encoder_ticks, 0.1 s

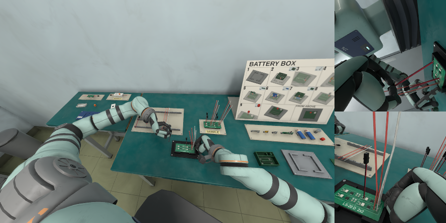R joints 50 31 -63 119 37 -69 105, 404 75 25, -10 54 -84, 96 28 7, 0, tips 18 37 68, 14 42 105, 5 37 63. L joints 23 64 -24 108 -61 86 1, 380 175 111, 32 -87 -38, 87 43 -25, 0, tips 15 -30 90, 16 -46 92, 6 -37 59. Torso joints 194. Base. Head 29 39. Camera 163 42 532, 55 37 -75, 47 -88 -9
2614,2406,1327,3397,2464,1258,3238,0,18,37,68,14,42,105,5,37,63,2307,2781,1779,3276,1357,3025,2059,0,15,-30,90,16,-46,92,6,-37,59,194,0,0,2048,2372,2492

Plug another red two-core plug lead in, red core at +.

2614,2405,1326,3393,2462,1261,3237,0,18,38,68,12,52,106,5,37,63,2338,2719,1743,3280,1321,3028,1971,0,15,-31,89,15,-45,91,6,-37,60,194,0,0,2048,2372,2492
